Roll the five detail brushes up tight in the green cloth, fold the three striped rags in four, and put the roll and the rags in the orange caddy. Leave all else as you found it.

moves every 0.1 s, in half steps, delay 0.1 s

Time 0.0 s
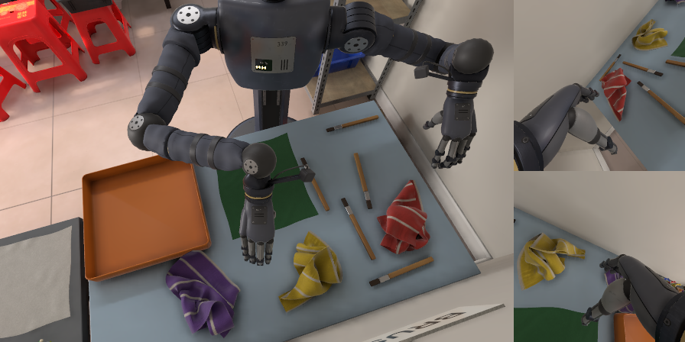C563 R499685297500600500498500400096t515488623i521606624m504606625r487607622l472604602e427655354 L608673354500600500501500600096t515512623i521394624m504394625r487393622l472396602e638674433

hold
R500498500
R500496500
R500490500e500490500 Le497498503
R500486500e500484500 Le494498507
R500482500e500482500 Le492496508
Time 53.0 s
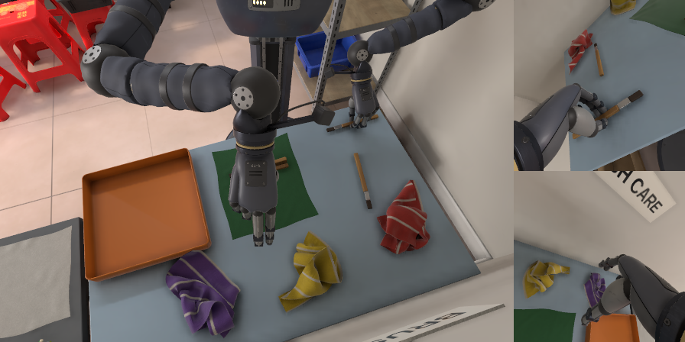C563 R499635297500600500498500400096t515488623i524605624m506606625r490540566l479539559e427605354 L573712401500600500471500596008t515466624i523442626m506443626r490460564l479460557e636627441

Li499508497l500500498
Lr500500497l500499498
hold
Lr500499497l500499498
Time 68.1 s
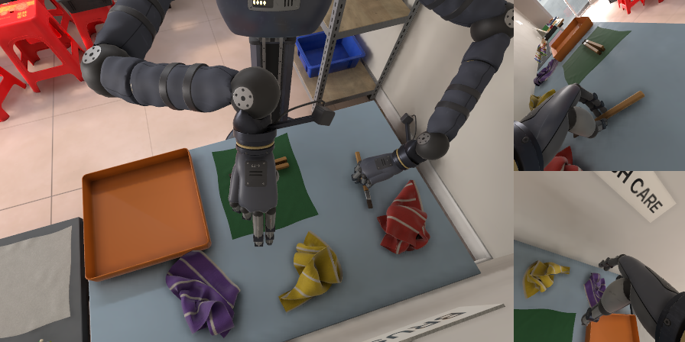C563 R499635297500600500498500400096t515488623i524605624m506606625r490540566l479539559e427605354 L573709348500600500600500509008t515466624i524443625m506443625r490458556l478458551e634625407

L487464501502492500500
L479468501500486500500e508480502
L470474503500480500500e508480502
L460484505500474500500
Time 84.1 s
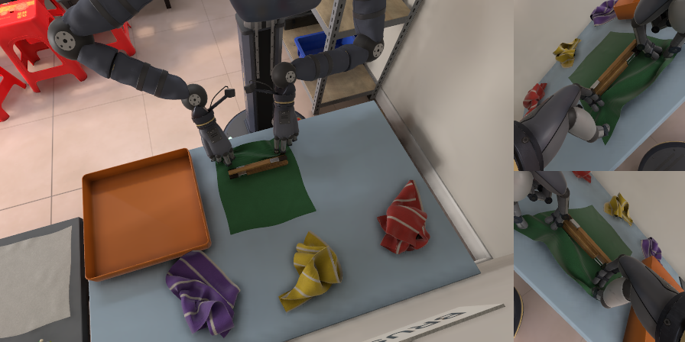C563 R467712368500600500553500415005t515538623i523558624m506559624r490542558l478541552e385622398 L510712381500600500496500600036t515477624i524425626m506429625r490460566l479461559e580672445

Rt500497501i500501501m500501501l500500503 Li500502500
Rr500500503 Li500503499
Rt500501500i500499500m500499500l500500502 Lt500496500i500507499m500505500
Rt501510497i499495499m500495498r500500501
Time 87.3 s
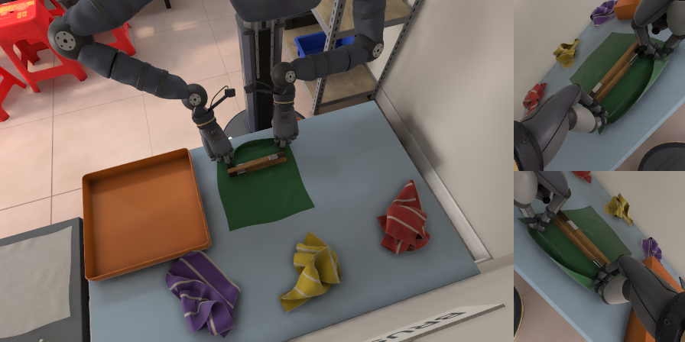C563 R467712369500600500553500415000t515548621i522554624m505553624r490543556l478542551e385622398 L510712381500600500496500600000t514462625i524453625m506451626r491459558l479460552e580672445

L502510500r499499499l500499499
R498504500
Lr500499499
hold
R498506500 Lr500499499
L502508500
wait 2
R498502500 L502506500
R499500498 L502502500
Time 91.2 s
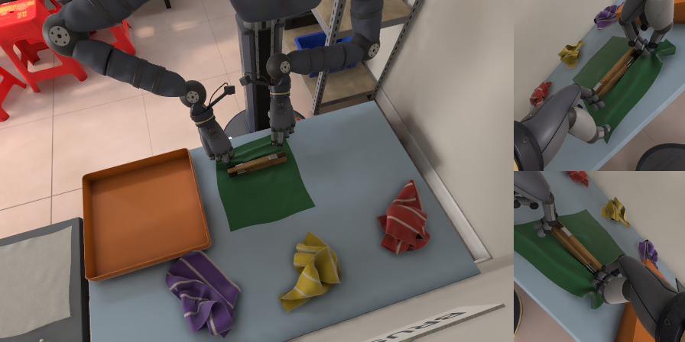C563 R467707366500600500553500415000t515550620i523553624m505553624r490543556l478542551e384619398 L507709385500600497492503600036t515479624i524428626m506428625r490459566l479461560e578673447

L500512500
L500506500
L500502500
hold
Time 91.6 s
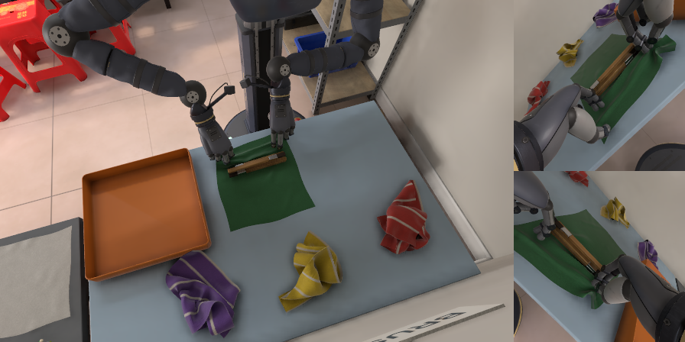C563 R467707366500600500553500415000t515550620i523553624m505553624r490543556l478542551e384619398 L507711385500600497492503600036t515479624i524428626m506428625r490459566l479461560e578673448

L500500500
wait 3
L500504500
L500506500
hold
L502504500
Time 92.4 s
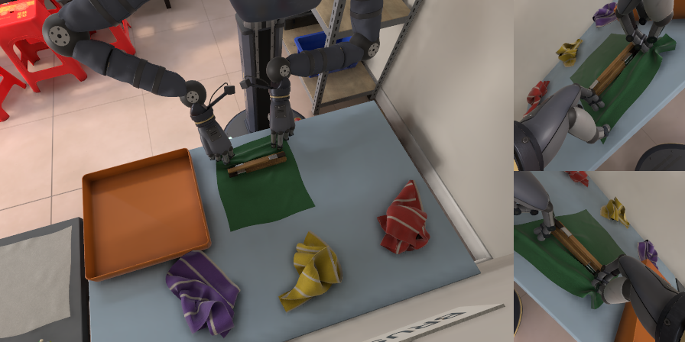C563 R467707366500600500553500415000t515550620i523553624m505553624r490543556l478542551e384619398 L507712385500600497492503600036t515479624i524428626m506428625r490459566l479461560e578673448

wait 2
L500506500t500500501
Lt500496500i500505500m500505500
L502506499
Lt500495500i500506500
L503506497i500506500m500505500
Lt500496500i500506500m500505500
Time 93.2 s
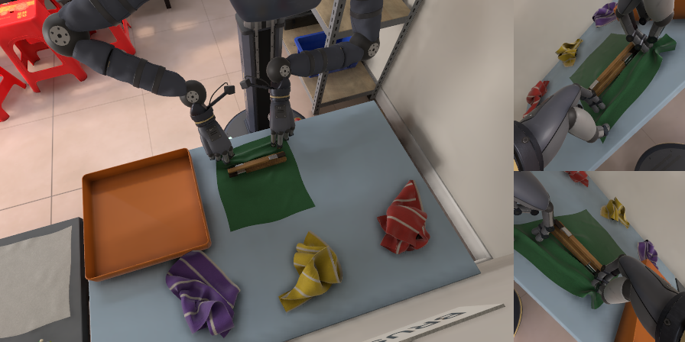C563 R467707366500600500553500415000t515550620i523553624m505553624r490543556l478542551e384619398 L507712385500600497492503600030t515477624i524433626m506432625r490459566l479461560e578673448

L501504496t500495500i500506500m500505500
Lt500495500i500506500m500505500
L503504497t500495500i500506500m500505500
L503506497t501495500i500506500m500505500
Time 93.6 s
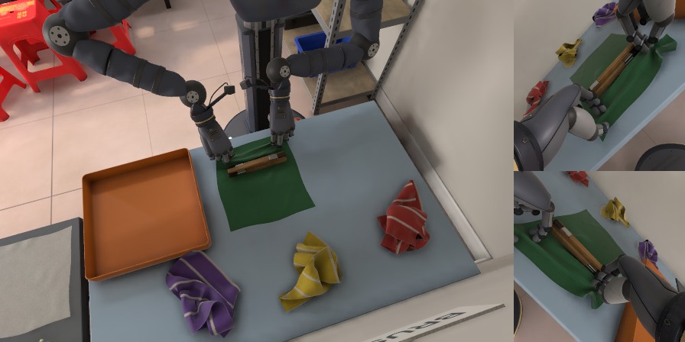C563 R467707366500600500553500415000t515550620i523553624m505553624r490543556l478542551e384619398 L507712385500600497492503600019t514473624i524440626m506438625r490459566l479461560e578673448

Lt500494500i500506500m500505500
L501504496t500494500i500506500m500505500
Lt500494500i500507499m500505500
L503506497t500494500i500507498m500505500
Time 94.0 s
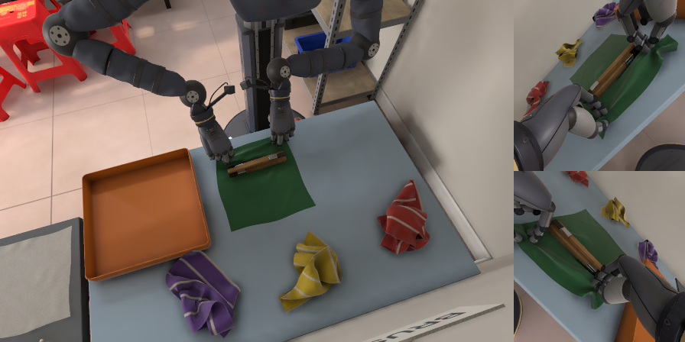C563 R467707366500600500553500415000t515550620i523553624m505553624r490543556l478542551e384619398 L507712384500600497492503600008t515469625i524447626m506444625r490459566l479461560e578673448

L503506497t501493500m500505500
Lt501492499m500505500
L503506497t500492499m500505500
Lt500492499
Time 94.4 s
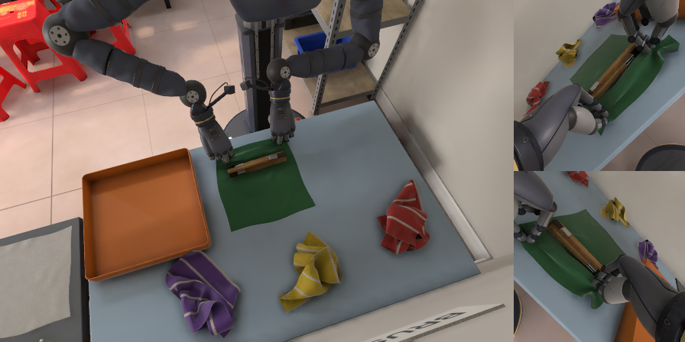C563 R467707367500600500553500415000t515550620i523553624m505553624r490543556l478542551e384619398 L507712384500600497492503600000t515464625i524453624m506450626r490459566l479461560e578673447

L501506496t500492499
Lt500494498i499499500m499503498
L503506497t500489496i498502499m499505497r500500499l500500498
Lt500486494i498505498m499507496r500500497
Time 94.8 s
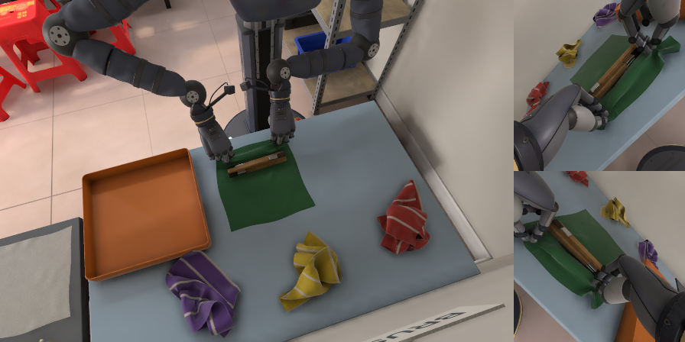C563 R467707366500600500553500415000t515550620i523553624m505553624r490543556l478542551e384619398 L507712383500600497492503600000t516461626i524452625m506452626r490459566l479461560e577673447

Lt500486495l501500497
L502504499t500487496r500500497
L502504499r500500497l501499497
L500506498
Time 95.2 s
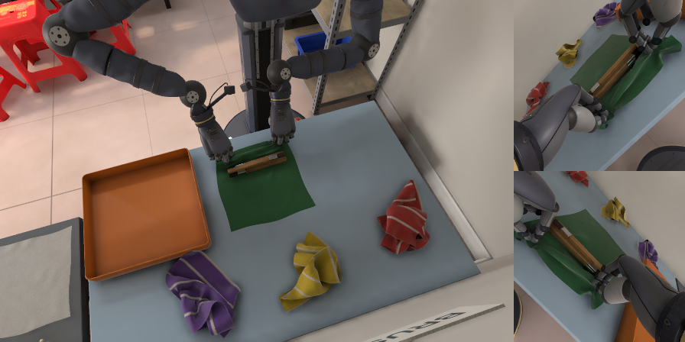C563 R467707366500600500553500415000t515550620i523553624m505553624r490543556l478542551e384619398 L507712383500600497493503600000t516458624i524451625m506454625r490459563l479461557e577673447

Lr500500497l500500498
Lr500500497l500500498
Ll500500498
Lr500499497l500499498
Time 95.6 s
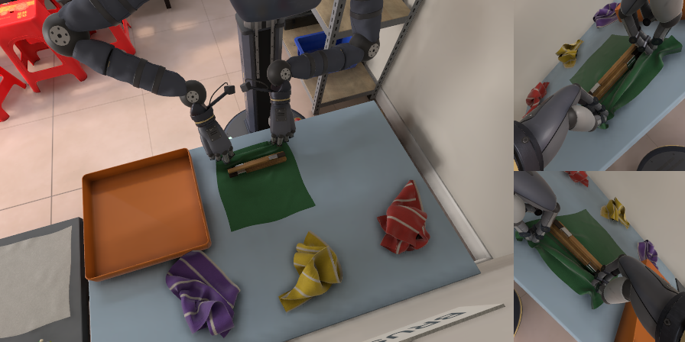C563 R467707366500600500553500415000t515550620i523553624m505553624r490543556l478542551e384619398 L507712382500600497493503600000t516458625i525451625m506454625r490460559l479460554e577673447

Ll500499498
hold
Lr499499499l500499499
hold
Lt501482493i497509497m499507496
Lt503473487i495513494m498511493r500499500
L502504500t503473486m498511493
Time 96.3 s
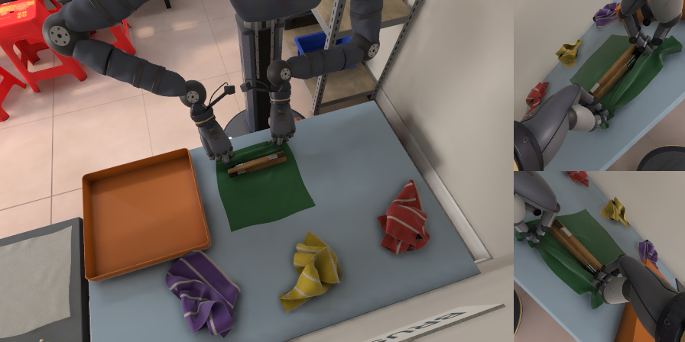C563 R467707366500600500553500415000t515550620i523553624m505553624r490543556l478542551e384619398 L507712382500600497493503600000t516457624i525451625m506455624r490458556l478458551e577673447

hold
L502502499i495513494r500499499
L502498499
L503494497
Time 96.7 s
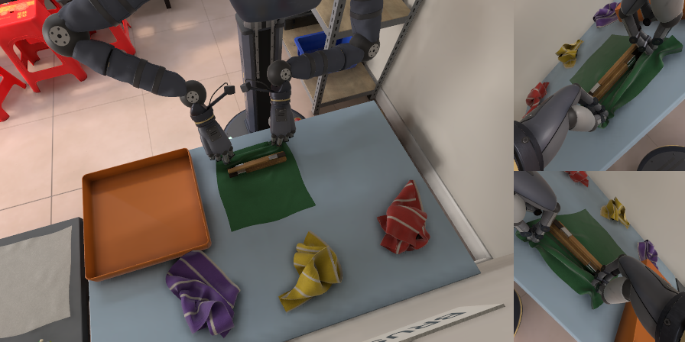C563 R467707366500600500553500415000t515550620i523553624m505553624r490543556l478542551e384619398 L508712382500600497493503600000t516456624i524451625m506456624r490457556l478458551e577673447

L503492497502500500500i496515493
L501490496
L501488494502500499500
L501488494502500499500
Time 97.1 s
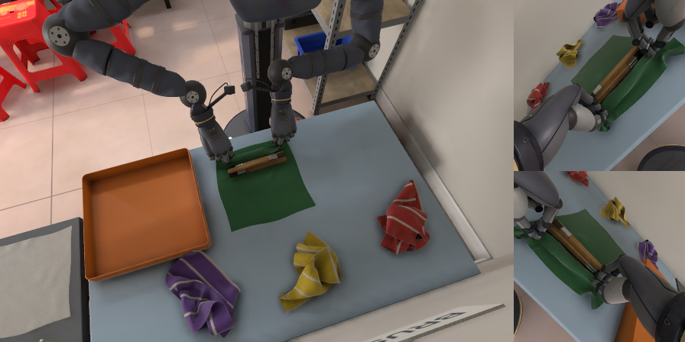C563 R467707366500600500553500415000t515550620i523553624m505553624r490543556l478542551e384619398 L508710381500600498493502600000t516455624i523450626m506456624r490457556l478458551e577673446

L501488496502500500500
L501490496502500500500
L501490496
hold
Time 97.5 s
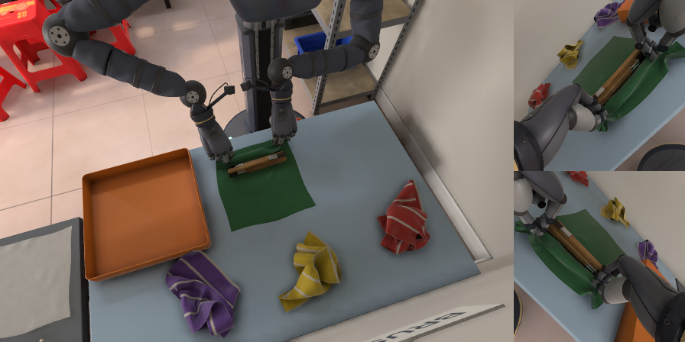C563 R467707366500600500553500415000t515550620i523553624m505553624r490543556l478542551e384619398 L508708380500600499492501600000t516455624i523450626m506456624r490457556l478458551e577672444

L500496498
hold
hold
hold
R502498499502500500500 L502498499504500501500
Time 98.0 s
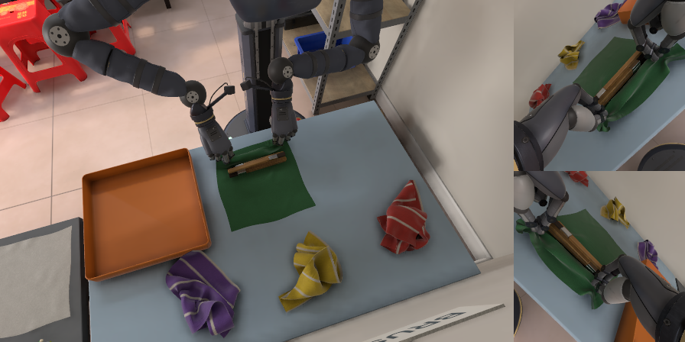C563 R467707366500600500553500415000t515550620i523553624m505553624r490543556l478542551e384619398 L508707380500600500492501600000t516455624i523450626m506456624r490457556l478458551e577672444

R503496497504500501500 L503496497506500501500
R502494492508500502500 L502494492508500502500
R502494490513500505500 L502494490511500505500
R504490484517500506500 L505490489517500506500
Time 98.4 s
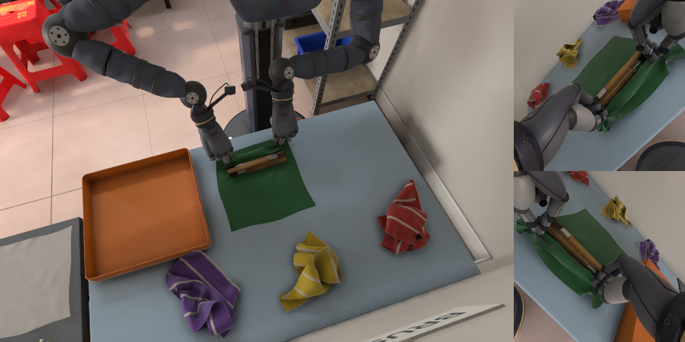C563 R468706366499600504553503415000t515550620i523553624m505553624r490543556l478542551e384619397 L509706379500600503492497600000t516455624i523450626m506456624r490457556l478458551e576672443

R506488483519500506500 L507488485521500507500
R506488481521500507500 L508488481523500507500
R506488481523500507500 L506488481523500507500
R506490481523500507500 L506490481523500507500
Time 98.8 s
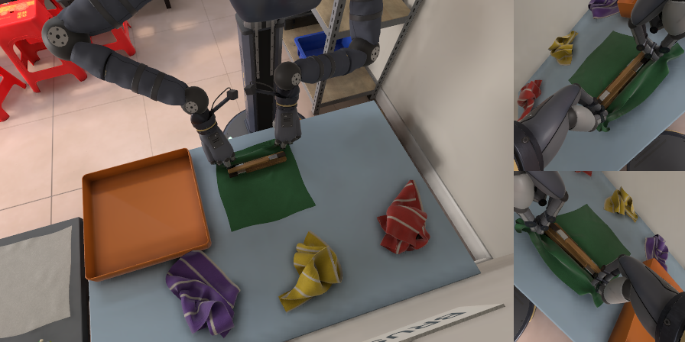C563 R468704363495598517553518417000t515549620i523553624m505553624r490543556l478542551e386618392 L510704377495598518493482598000t516455624i523450626m506456624r490457556l478458551e575671438

R506492483523500507500 L506492481523500507500
R506494483523500507500 L506496483523500507500
R506498481523500507500 L506498481523500507500e495486468
R506500481523500507500 L506500481523500507500e505480460
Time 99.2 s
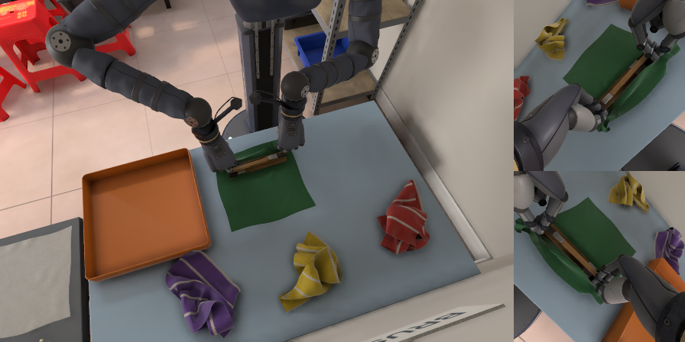C563 R469702359489593534551535421000t515549620i523553624m505553624r490543556l478542551e391619387 L511702373489593535494464593000t516455624i523450626m506457624r490457556l478458551e573669433

R508502481525500508500 L506500481523500507500e510476457
R506502481525500508500 L506502481523500507500e512474458
R506502481523500507500 L506502481523500507500e512472458
R506504483523500507500 L506502483523500507500e509470459
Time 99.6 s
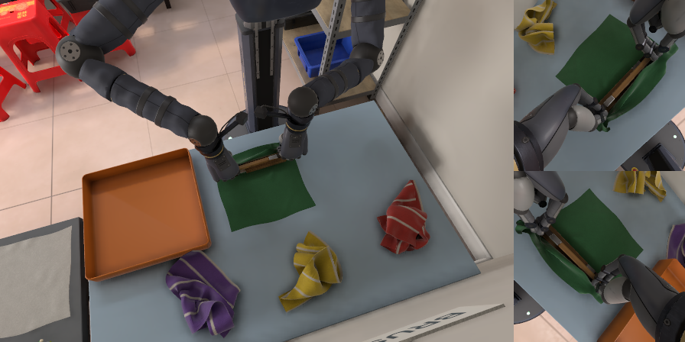C563 R471702356484585551549551429000t515549620i523553624m505552624r490543556l478542551e397621380 L512702370484585551497448586000t516456624i523450626m506457623r490457556l478458551e574664424

R506504483521500507500 L506502483523500507500e507470463
R504502484517500506500 L506504485519500506500e499478471
R503500488515500506500 L505502487513500505500
R504500493510500502500 L502500492509500504500
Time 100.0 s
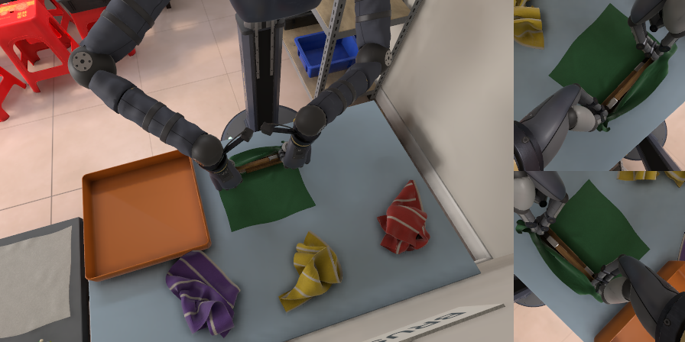C563 R472702352480575563546564438000t515549620i523553624m505552624r490543556l478542551e404623375 L513702367480574564500435576000t516456624i523450626m506457623r490457556l478458551e575658416

R503500497506500501500 L501500496506500501500
hold
R500500500
L502500500500500500500
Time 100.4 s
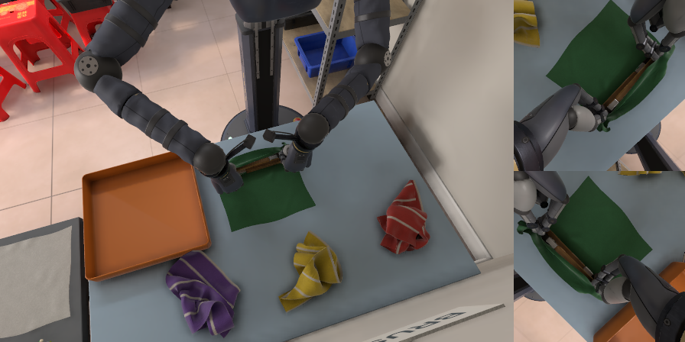C563 R472702352479571567545568442000t515549620i523553624m505552624r490543556l478542551e407624373 L513702366479571568501431572000t516456624i523450626m506457623r490457556l478458551e574657414

hold
hold
hold
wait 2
R500500498502500500500 L500500498502500500500
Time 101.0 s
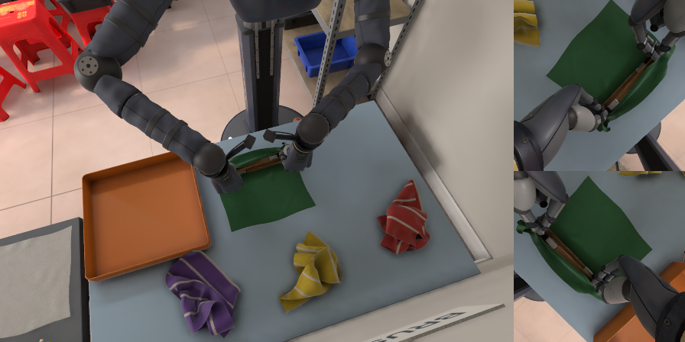C563 R472702351479571567545568442000t515549620i523553624m505552624r490543556l478542551e407624373 L513702366479571568501431572000t516456624i523450626m506457623r490457556l478458551e574657414

R501502496504500501500
R503502495506500501500 L501502494504500501500
R504504493506500501500 L502504492508500502500
R502504490507500504500 L502504490509498504500
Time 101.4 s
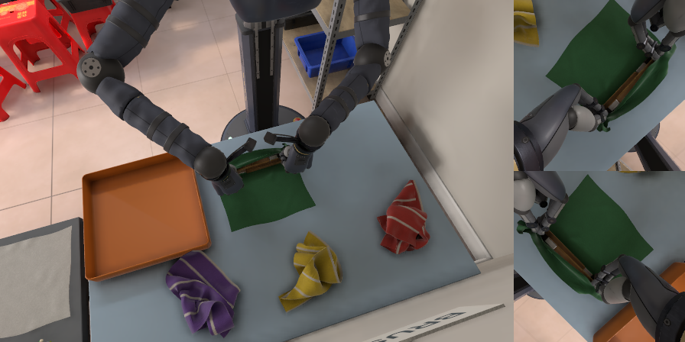C563 R472702351479569570545570444000t515549620i523553624m505552624r490543556l478542551e408625372 L514703365479569570502429571000t516456624i523450626m506457623r490457556l478458551e573656413

R503504488509500504500 L504504491509498504500
R505506489509500504500 L505504489510500502500
R505506489510500502500e524500485 L505504489508500502500e496482481
R503504488510500502500 L503504488508500502500e499480479
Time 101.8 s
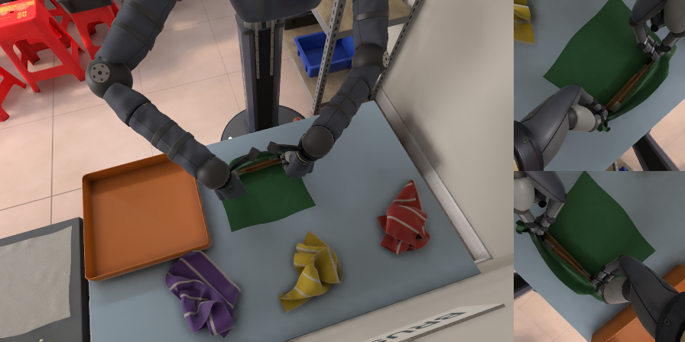C563 R473703349477563574543575449000t515549620i523553624m505552624r490543556l478542551e412626370 L514703363477563574503424565000t516456624i523450626m506457623r490457556l478458551e571654411

R503504488509500504500 L505506489510500502500e496480481
R504504491507500504500 L502504490507500504500e494484482
R502502492508500502500 L504504491505500503500e497484485
R501502494 L503502495506500501500e499486487
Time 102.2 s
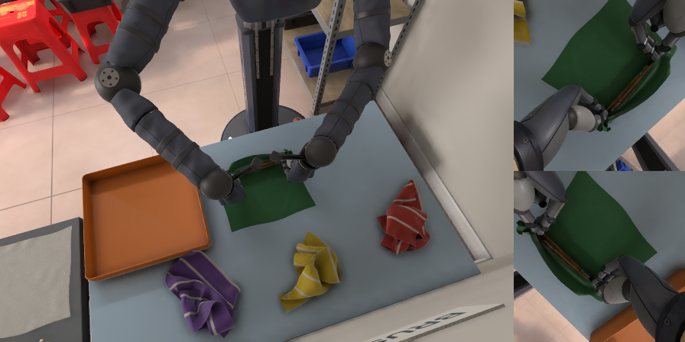C563 R474704346476558578541579454000t515549620i523553624m505552624r490543556l478542551e418627367 L515704361476558578505420560000t516456624i523450626m506457623r490457556l478458551e570650407

R503502497502498500500 L501500496e500488490
hold
R500500500
hold
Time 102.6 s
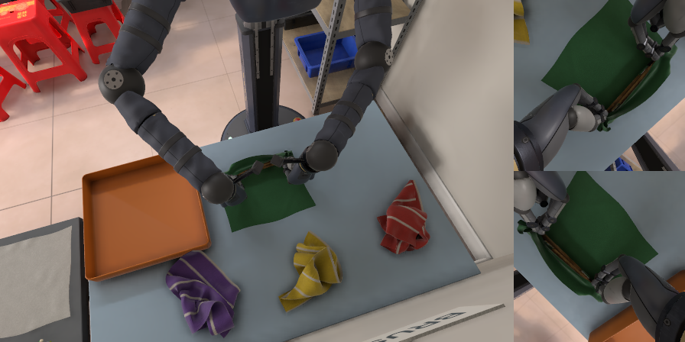C563 R474704346475556579541580456000t515549620i523553624m505552624r490543556l478542551e420627366 L515704360476556579505419559000t516456624i523450626m506457623r490457556l478458551e570648404

hold
hold
L500502500
R500500500 L502502499e505494495
R500502498 L503502497e506488491
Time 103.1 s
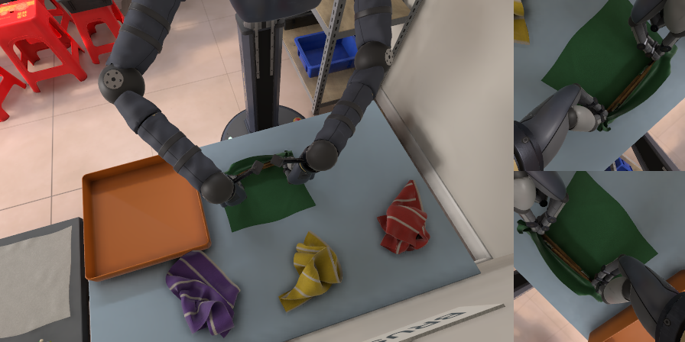C563 R474704346475556579541580456000t515549620i523553624m505552624r490543556l478542551e420627366 L515704360476556579505419559000t516456624i523450626m506457623r490457556l478458551e570648405

L504502493e504488491
R500502498502500500500 L504502493e502490492
R501502496 L503502495e502490492
L503502495e502490492
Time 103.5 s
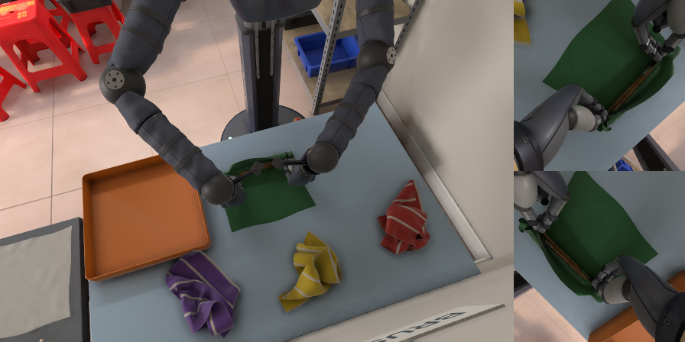C563 R474705345475556579541580457000t515549620i523553624m505552624r490543556l478542551e420628366 L516705359476556579505419559000t516456624i523450626m506457623r490457556l478458551e571646403

R502502499 L503502495e502490492
L500502498e503492495
Le503492495
L500500500
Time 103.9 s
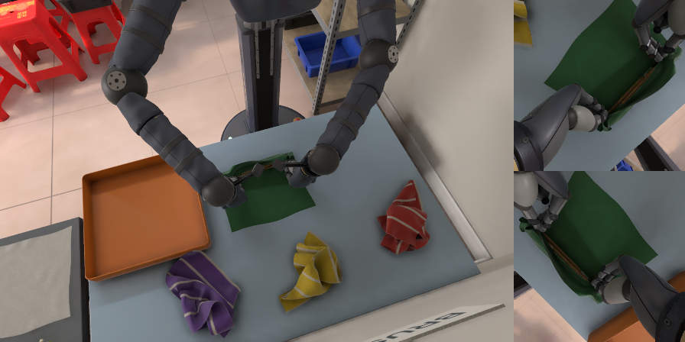C563 R474705345475555579541580457000t515549620i523553624m505552624r490543556l478542551e421628366 L516705358476556579505419559000t516456624i523450626m506457623r490457556l478458551e571643401

hold
hold
hold
hold
